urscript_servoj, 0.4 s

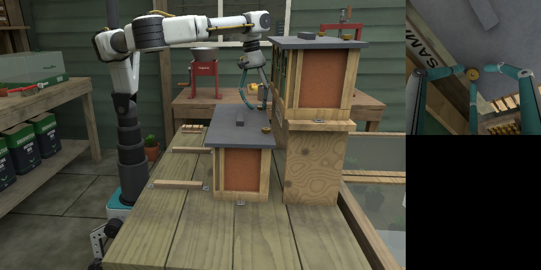R joints 105 52 -98 83 -89 85 96, 634 -290 209, 18 -2 -98, -41 91 -9, 43, tips 0 -27 200, 25 16 200, -23 13 199. Torso joints 339. Base. Camera 525 -1364 500, -10 93 -36, 100 9 -2
servoj([1.8410, 0.9158, -1.7063, 1.4486, -1.5551, 1.4818, 1.6683])
rq_move(193)
set_thumb([0.000, -0.027, 0.200])
set_index([0.025, 0.016, 0.200])
set_middle([-0.023, 0.013, 0.199])
set_torso([0.339])
set_base([0.000, 0.000, 0.0000])

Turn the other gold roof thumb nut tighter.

servoj([1.8267, 0.9358, -1.7037, 1.4326, -1.5124, 1.4503, 1.3421])
rq_move(205)
set_thumb([0.000, -0.023, 0.200])
set_index([0.022, 0.012, 0.200])
set_middle([-0.020, 0.011, 0.199])
set_base([0.000, 0.000, 0.0002])
